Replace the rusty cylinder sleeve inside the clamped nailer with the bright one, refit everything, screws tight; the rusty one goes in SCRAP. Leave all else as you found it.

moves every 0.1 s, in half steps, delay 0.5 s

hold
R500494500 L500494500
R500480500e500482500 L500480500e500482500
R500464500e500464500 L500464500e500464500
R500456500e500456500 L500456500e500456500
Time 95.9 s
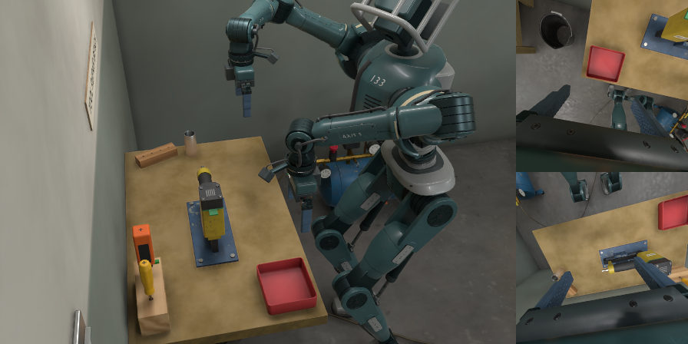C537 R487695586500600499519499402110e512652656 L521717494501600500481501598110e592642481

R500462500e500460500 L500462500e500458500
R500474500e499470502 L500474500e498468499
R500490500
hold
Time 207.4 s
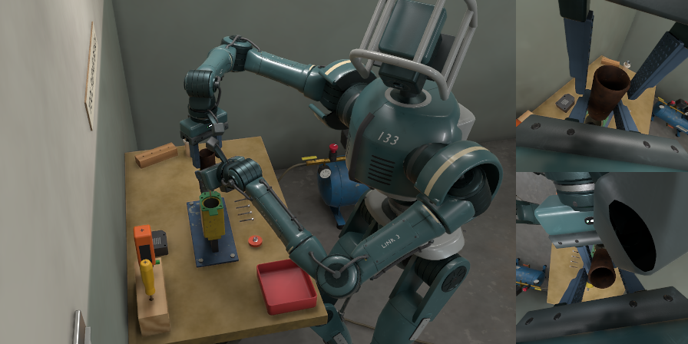C537 R465704532500600500425500434055e481666603 L463714535452550572583500556039e538714443

R500500500500500500490
hold
hold
hold
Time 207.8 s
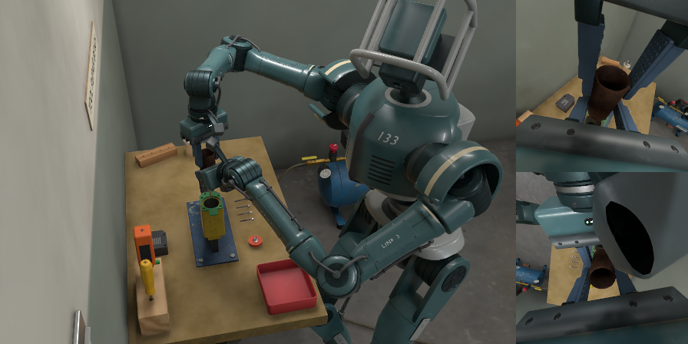C537 R465704532500600500425500434040e481666603 L463714535452550572583500556039e538714443

hold
L500500500500500500518
hold
hold
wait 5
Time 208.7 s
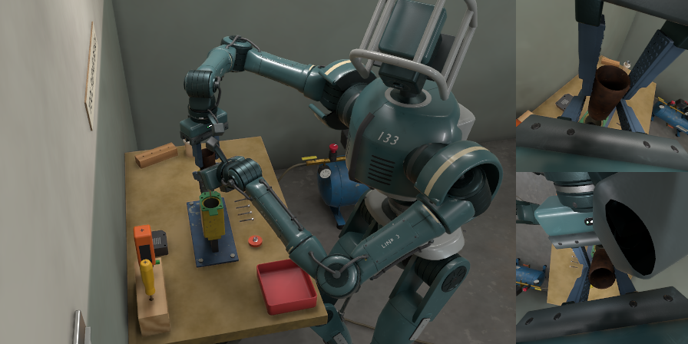C537 R465704532500600500425500434040e481666603 L463714535452550572583500556057e538714443

L500504500
L500514500
L500528500
L500540500
L501548498
L499548498
L498542499
L500532500
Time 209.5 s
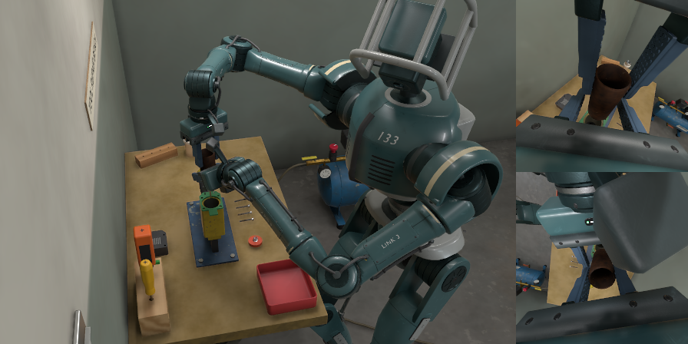C537 R465704532500600500425500434040e481666603 L463716535452550572583500556057e538715443

L500520500
L500508500
hold
L500500500500500500460
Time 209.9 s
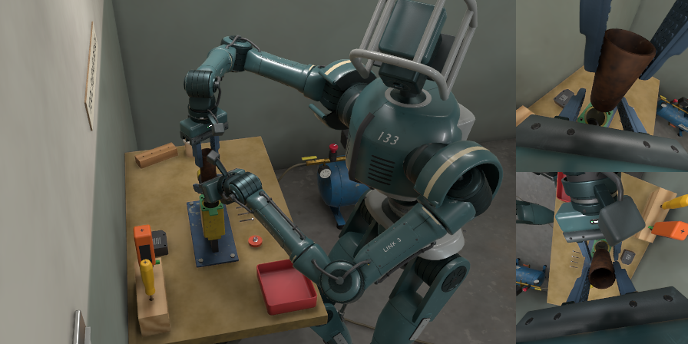C537 R465704532500600500425500434040e481666603 L463726535452550572583500556057e541720444

L500498500500500500460
L500498500500500500460
L500500500500500500460
L500500500500500500462
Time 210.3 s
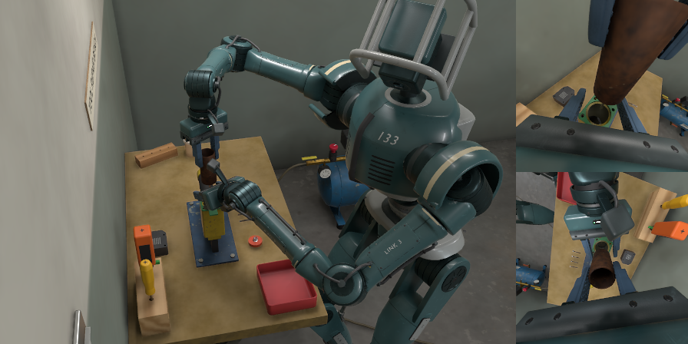C537 R465704532500600500425500434040e481666603 L463730535452550572583500556057e542721444

hold
hold
hold
hold
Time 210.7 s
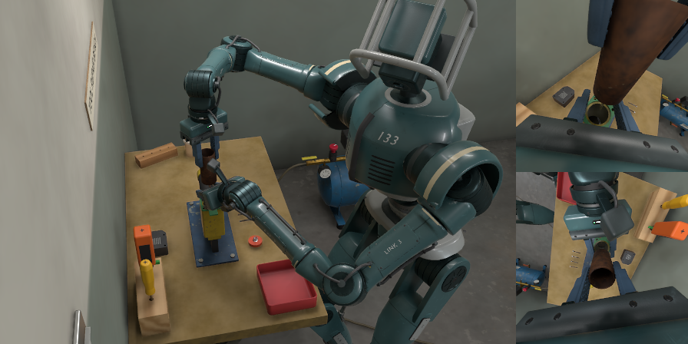C537 R465704532500600500425500434040e481666603 L463730535452550572583500556033e542721444

hold
hold
hold
R502492501
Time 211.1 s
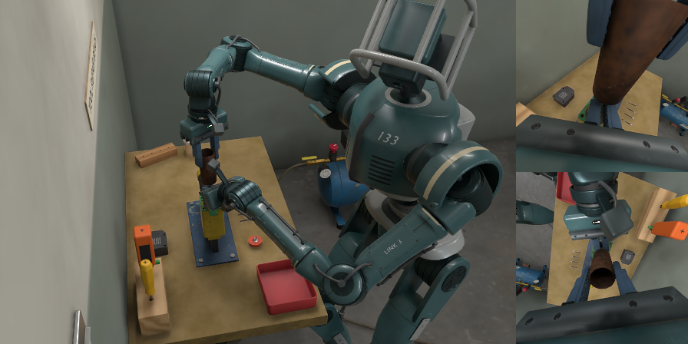C537 R464704532500600500425500434040e481666603 L463730535452550572583500556003e542721444

R502484501
R502478501
R502474501
R500470500
R500470500
R500464500
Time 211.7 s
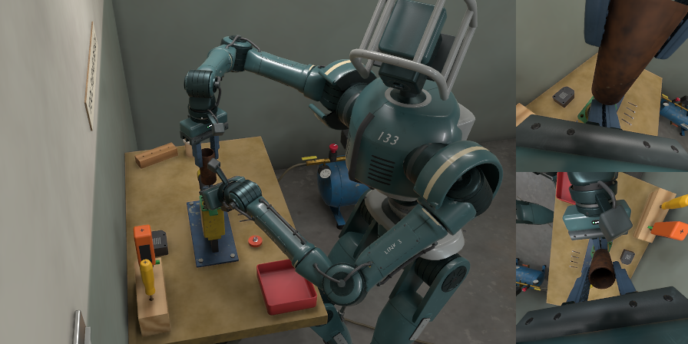C537 R464704532499600500425500434040e481665603 L463729535452549572583500556003e542721444

R500472500
R500490500
R500502500
hold
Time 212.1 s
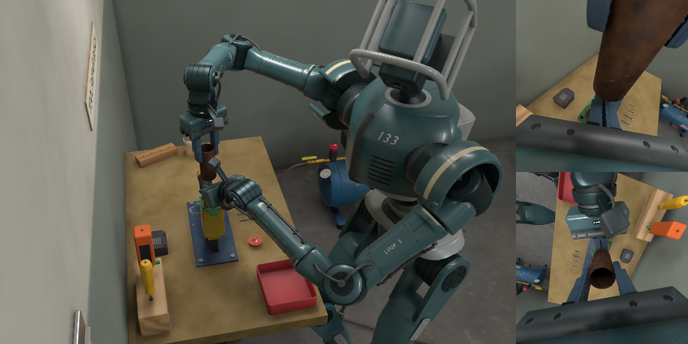C537 R465699532500600500425500434040e481663602 L463729535451549572583500556003e542721444

hold
hold
L497500489
L494500471
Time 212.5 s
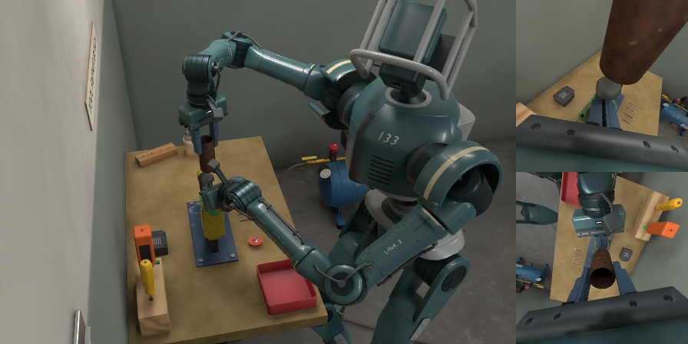C537 R465695532500600500425500434040e481662601 L463730535452550572583500556003e542721444

R500500500 L488500447
R501502498 L483498427
R508508494 L480498417
R518520488 L480500422
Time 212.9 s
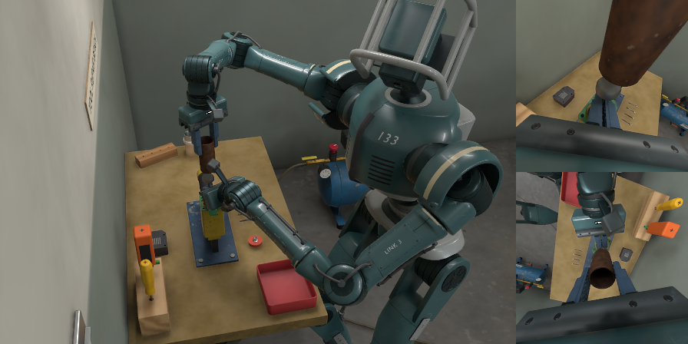C537 R465695532500600500425500434040e481662601 L463730534452550572583500556003e542721444

R534538476 L485500442
R550554464e492508485 L490500462499498502500
R560566457 L495500482
R565572454 L499500496500500500500
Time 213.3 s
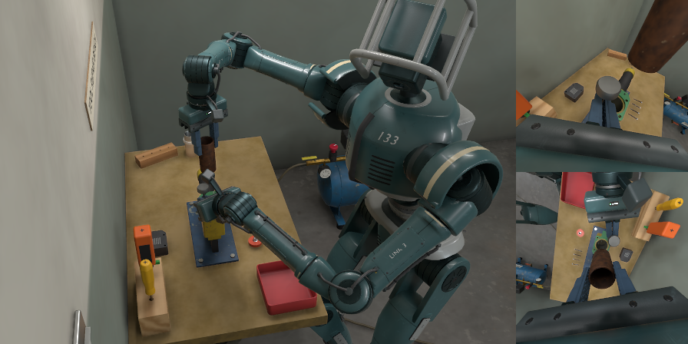C537 R465696531500600500424500434040e481662601 L459730520452550572583500556003e545720436

R567574452
R565572452
R565572452
R567574452
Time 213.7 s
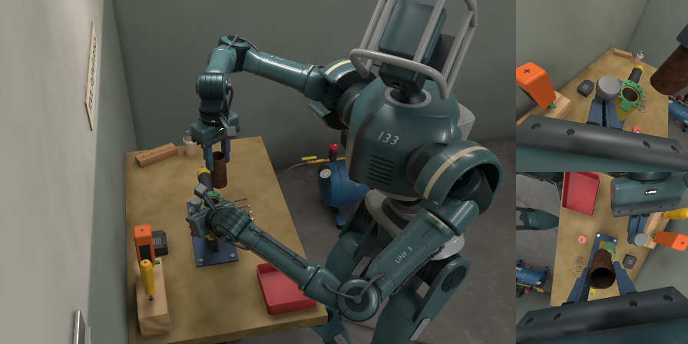C537 R475707524500600500425500434040e479665598 L457730511451549572583500556003e547719432

R567574452e487524434
R565572452e492526425
R565572452
R565572454
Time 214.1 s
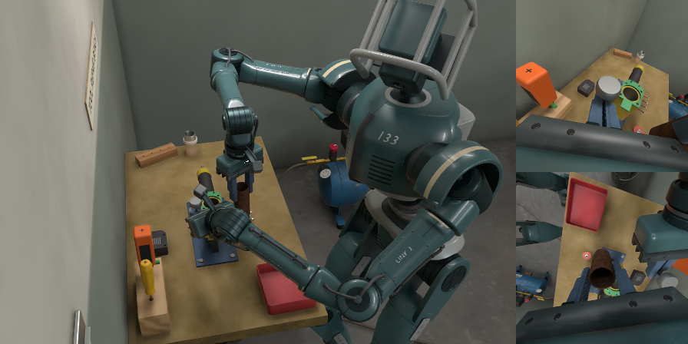C537 R489723513500600501425500434040e475670587 L457730511451550572583500556003e547719432

R560570457498500499500
R552570463
R531574478
R513576491
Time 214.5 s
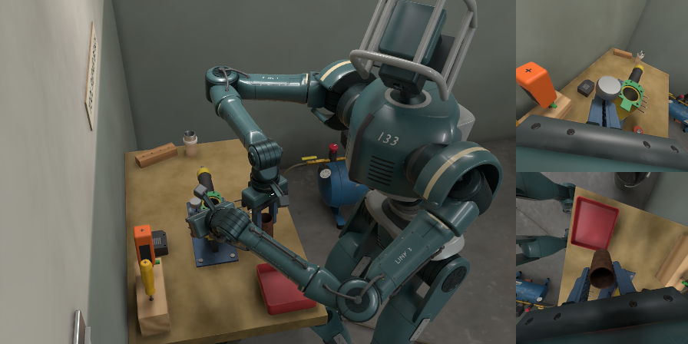C537 R504740503500600501425500434040e473677570 L457730511451550572583500556003e546719432

R502564499
R500546500
R500532500
R500522500
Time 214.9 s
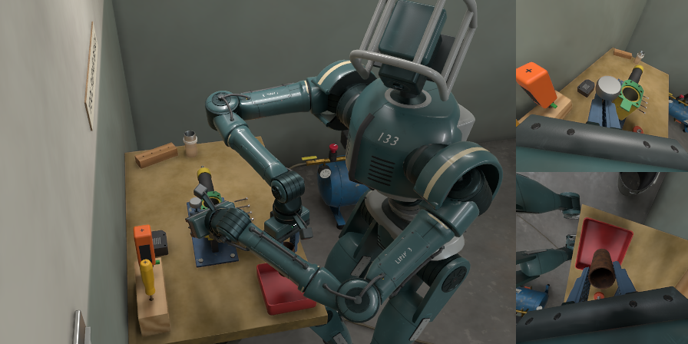C537 R515756495500600500424500434040e475687557 L457730511451549572583500556003e546719432

hold
R500502500
hold
hold
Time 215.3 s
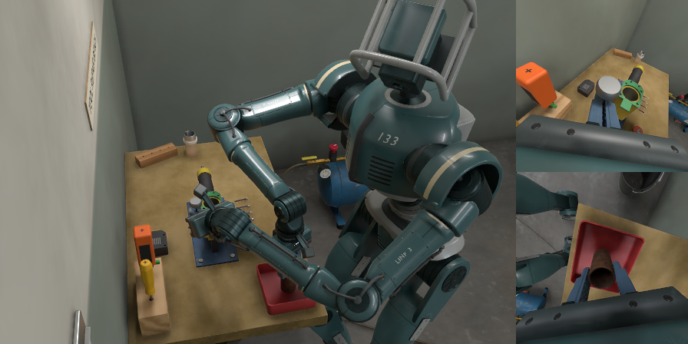C537 R515767494500600500424500434040e476694556 L457730511451549572583500556003e546719432

R498500499500500500518
hold
hold
hold
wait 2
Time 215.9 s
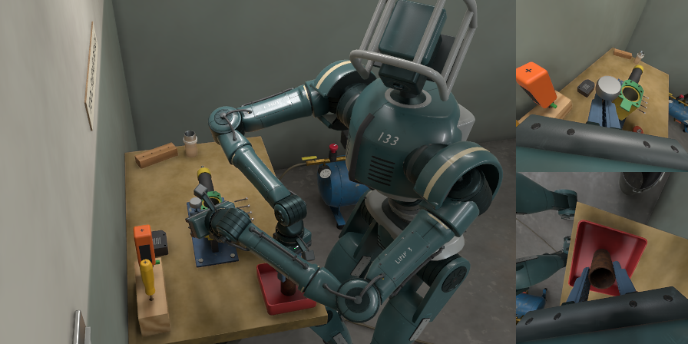C537 R515769495500600500425500434040e477694556 L457730511451549572583500556003e546720432

hold
hold
R500488500
R499472502
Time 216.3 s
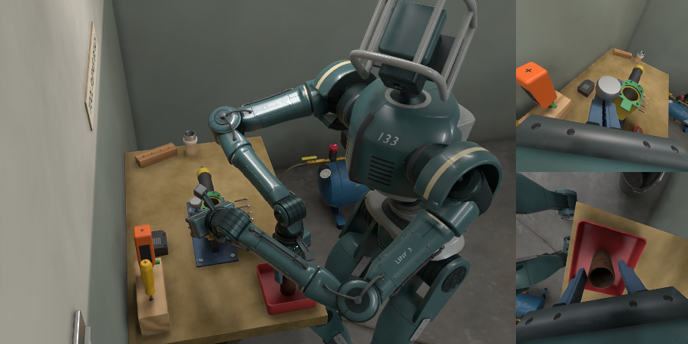C537 R515769494500600500424500434058e477694556 L457730511451549572583500556003e546719432

R495456511
R489448526
R476456547
R463472571500500500503
R457478588
R453478595e507470616
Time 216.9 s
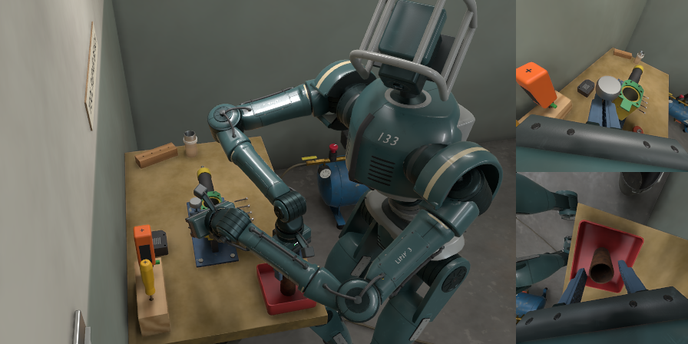C537 R514763495500600500425500434058e476691557 L457730511451549572583500556003e546719432

R452478597e518470621
R452478597e530474623
R452478597e542476618
R452476597
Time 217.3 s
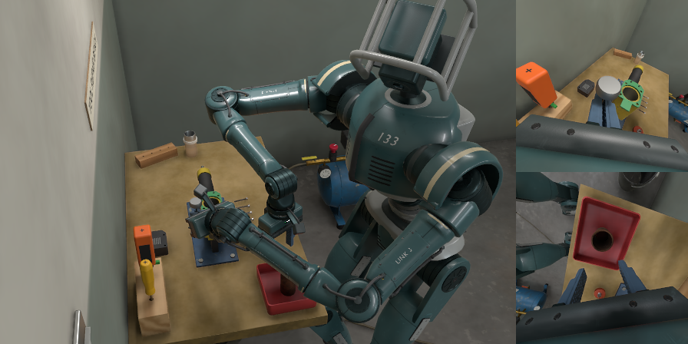C537 R507756510500600499425499434061e474685575 L457730511451549572583500556003e546720432

R452476597
R452476597
R452476597
R452476599
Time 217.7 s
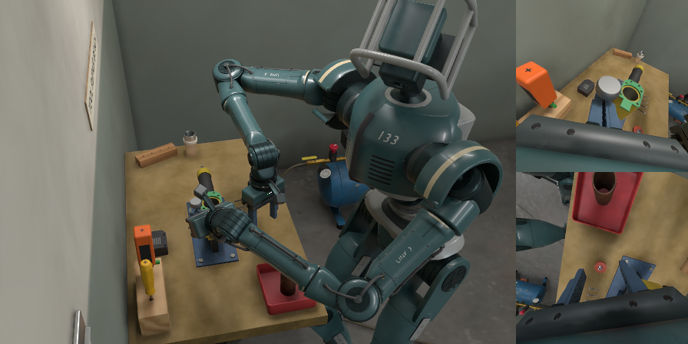C537 R497751531500600499425499434061e480679603 L457730511451550572583500556003e547719432

R450478598
R450478596
R450476596
R450476596
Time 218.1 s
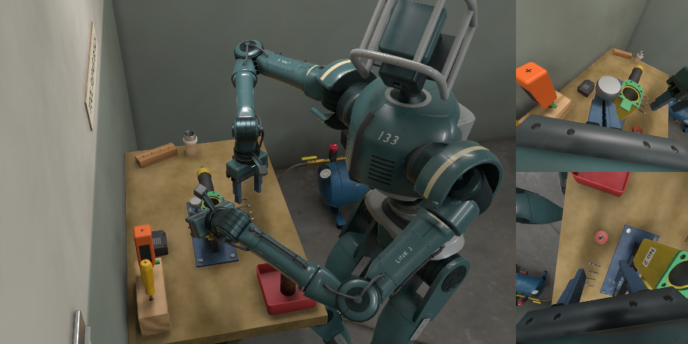C537 R486745552500600499425499434061e497678626 L457730511451549572583500556003e547719432

R452482599
R452490599
R452504597e530506511
R450516596e519508505
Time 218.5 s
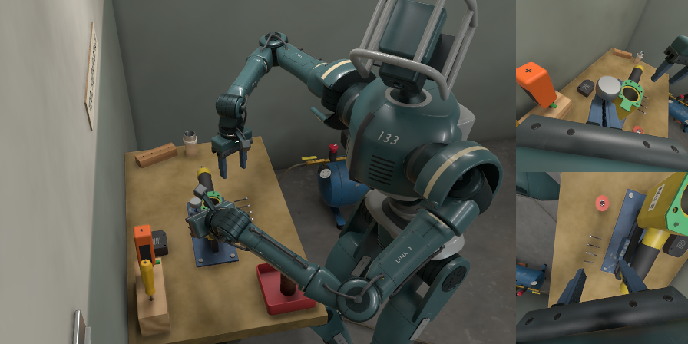C537 R476740574500600499424499434061e514678639 L457730511451549572583500556003e547719432

R450526596502500501500e512506503
R453532595e502502501
R453534595
R453532595
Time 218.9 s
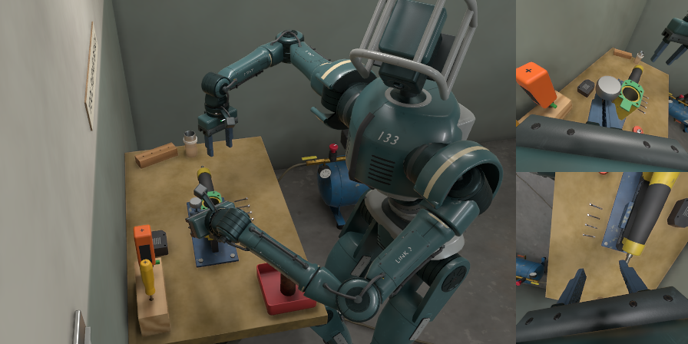C537 R465738595500600499424500434061e523679643 L457730511451549572583500556003e547719432

R451532594
R451534594
R453534595
R454532591
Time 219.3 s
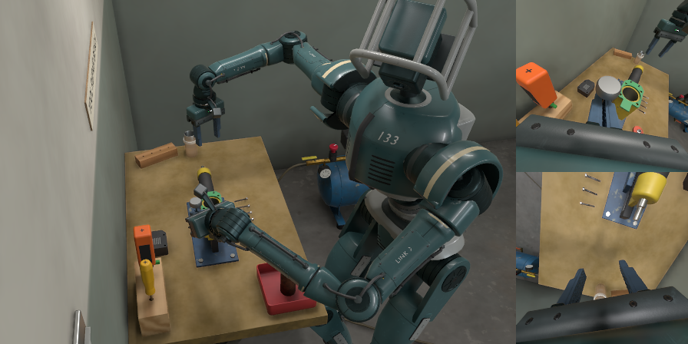C537 R455744617500600500424500435061e524680644 L457730511451549572583500556003e546719432

R457530579
R465530565
R476528541
R489524518
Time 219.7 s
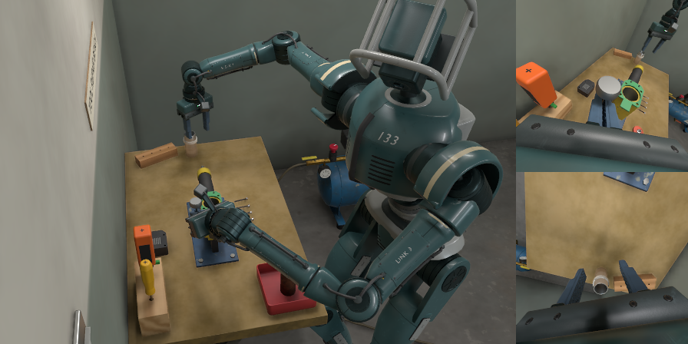C537 R445751638500600500424500435061e518679641 L457730511451550572583500556003e547719432

R497514503
hold
hold
hold
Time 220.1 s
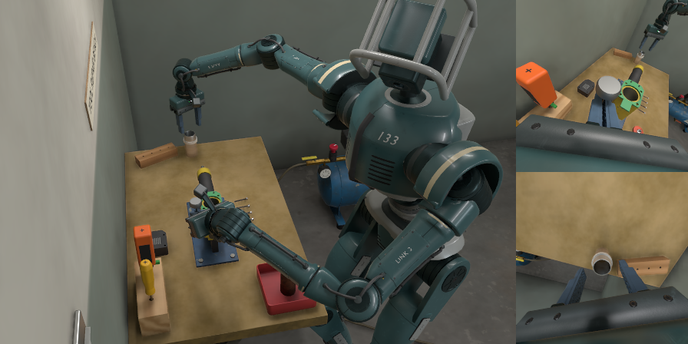C537 R437758652500600500424500435061e507680635 L457730511451550572583500556003e546719432

R498500499
hold
R500500500
hold
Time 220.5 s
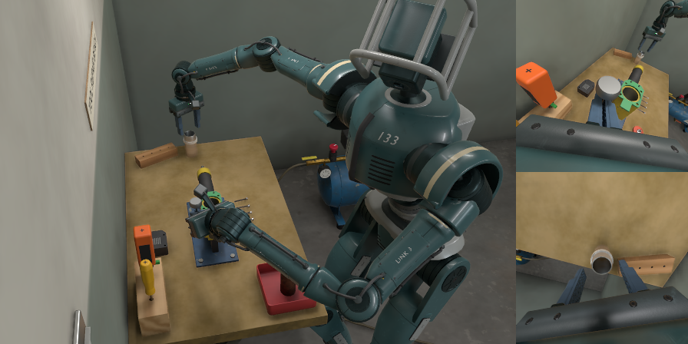C537 R437759653500600500424500434061e506681634 L457730511451550572583500556003e547719432

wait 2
R500506500500500500495
R500514500
R500524500e490500493
R502532499e484502491
R501526498
R500518500
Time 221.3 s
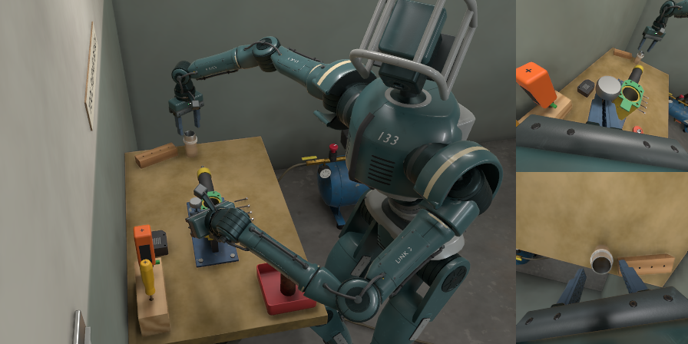C537 R437759653500600500424500435060e506681634 L457730511451549572583500556003e546719432

hold
R500502500
hold
R500500500500500500460
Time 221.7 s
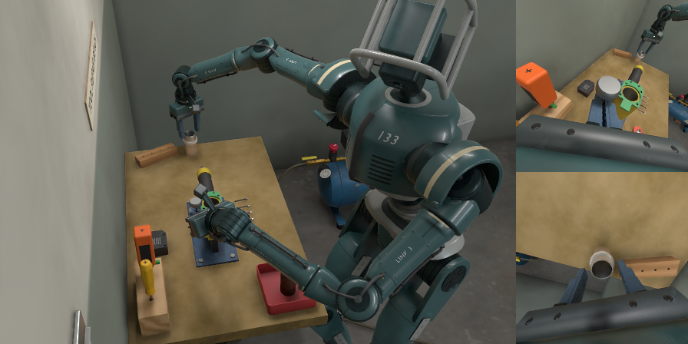C537 R437765653500600500424500434056e503682632 L457730511451549572583500556003e547719433

R500500500500500500460
R500500500500500500460
R500500500500500500460
hold
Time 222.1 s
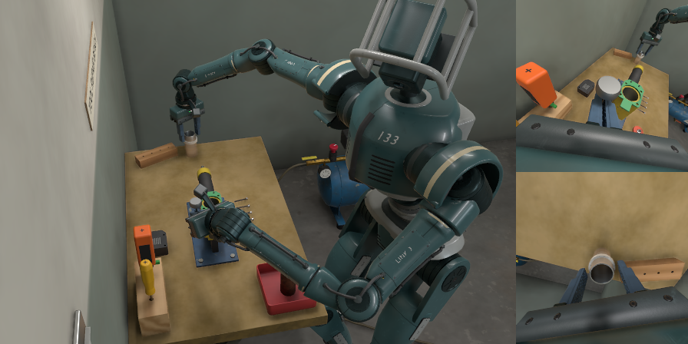C537 R437767653500600500424500434056e503682632 L457730511451549572583500556003e547719433

hold
hold
hold
R500486500 L503500513
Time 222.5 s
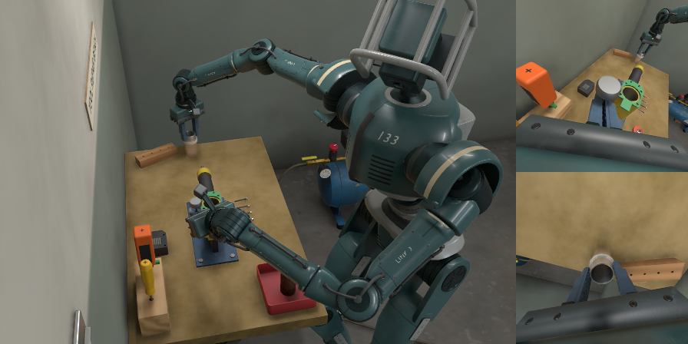C537 R437767653500600500424500434039e503682632 L457730511451549572583500556003e547719433

R500470500 L506500529
R501450496 L515500552
R505436489 L519500572
R511436461 L521500581
R520442437 L520500578
R525444420 L515500558
R527442412 L509500536
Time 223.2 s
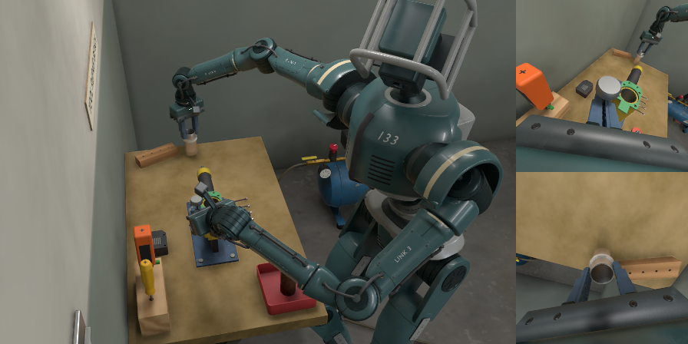C537 R437762653500600500424500434039e506680634 L458730515451550572583500556003e546720435

R528442408 L504500516
R528442408 L503500505
R528442408
R528442408 L500500500
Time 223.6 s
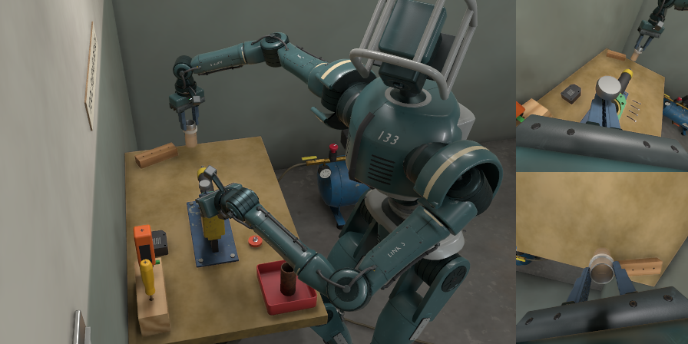C537 R440749643499600500424500435039e515679640 L462730532451549572583500556003e543721443

R528442406
R528444406
R528446406
R528446406
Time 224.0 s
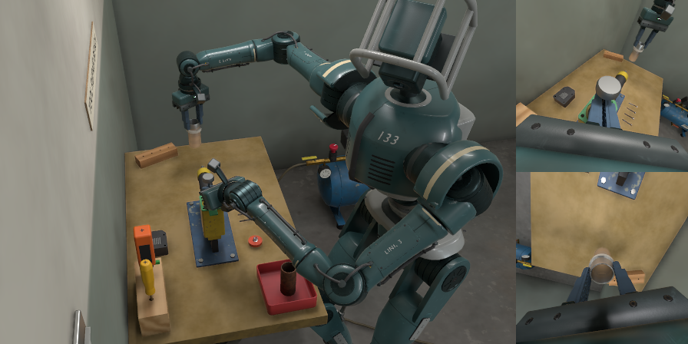C537 R446736623499600501424500435039e519679642 L463730535451549572583500556003e542721444

R529450404
R530454402
R530456402e455478469
R531456403e451472461
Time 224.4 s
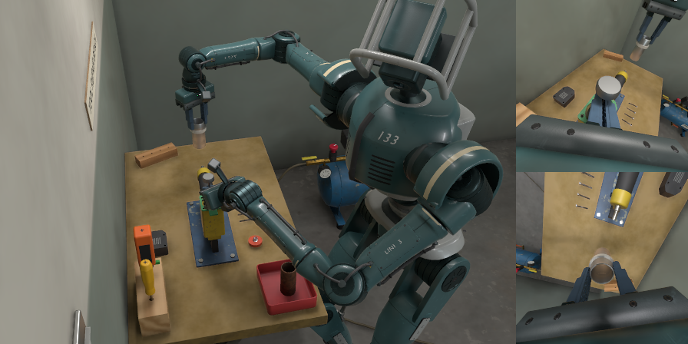C537 R452723603499600500424500435039e516678640 L463730535451549572583500556003e542721444

R531456403e448470456
R530456402e448464450
R530456402
R529456404
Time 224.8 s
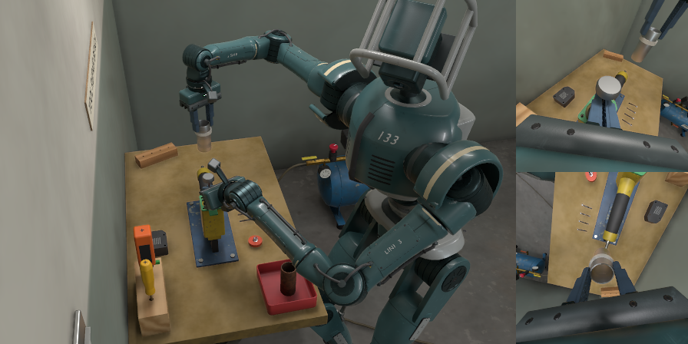C537 R459712582500600500424500434039e507674635 L463730535451549572583500556003e542721444

R528460408
R525466418
R519480441
R510494463
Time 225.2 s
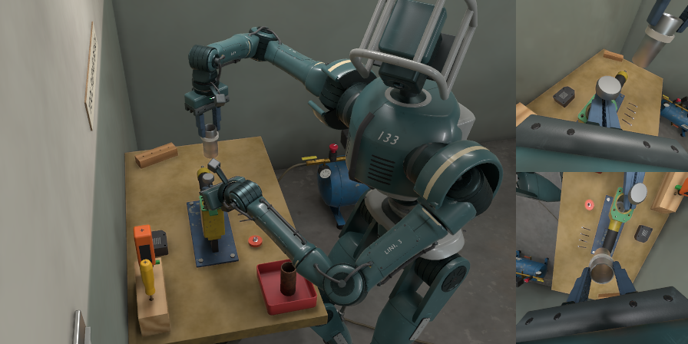C537 R465703560500600500425500434039e495667624 L463730535451549572583500556003e542721444

R504500485
R501500496
hold
hold
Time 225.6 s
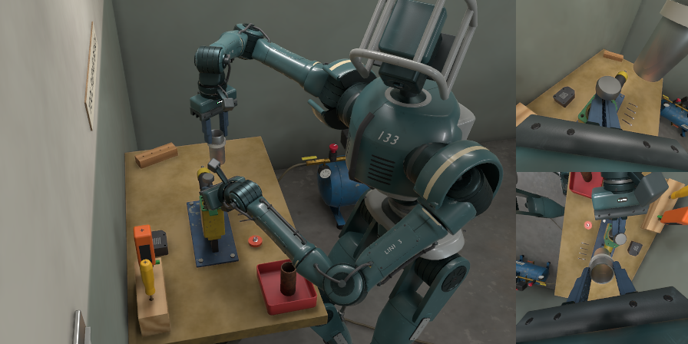C537 R471695541500600500425500434039e487660611 L463730535451549572583500556003e542721444

hold
hold
hold
R490502491
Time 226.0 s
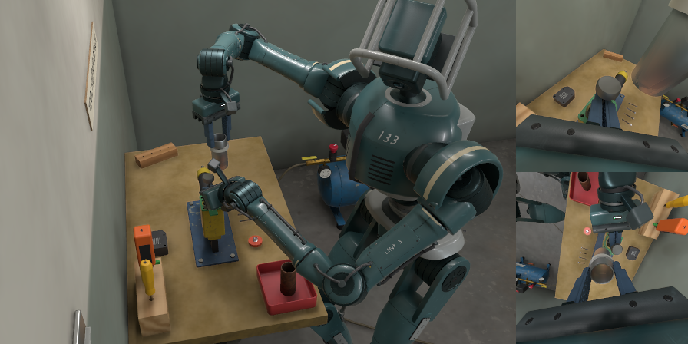C537 R472694538500600500425500434039e486660609 L463730535451549572583500556003e542721444

R478504481
R469506470e487490471
R466506467
R475512476
R488518490
R496520499
R500518500
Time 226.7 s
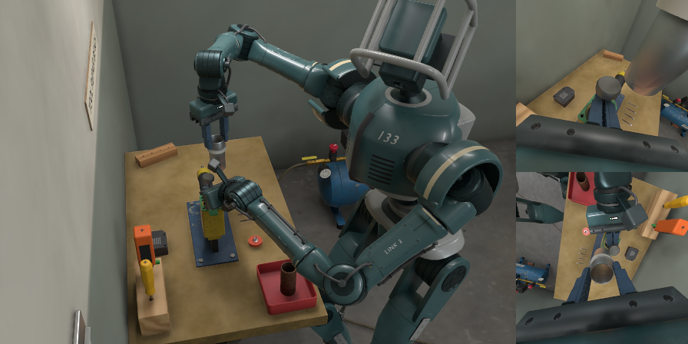C537 R469695536500600500425500434039e484659605 L463730535451549572583500556003e542721444

R502516501
R502518501
hold
hold
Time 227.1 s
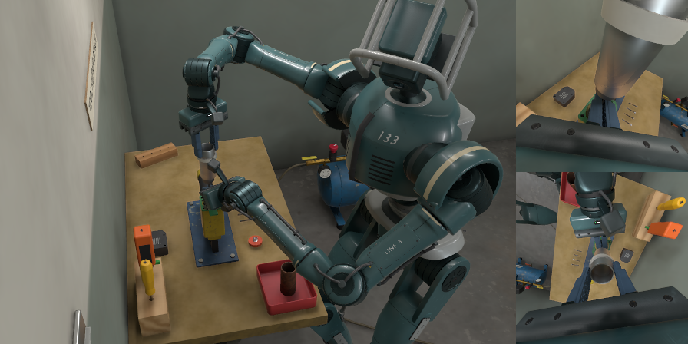C537 R464698531500600500425500434039e483659603 L463730535451549572583500556003e542721444

hold
hold
hold
hold
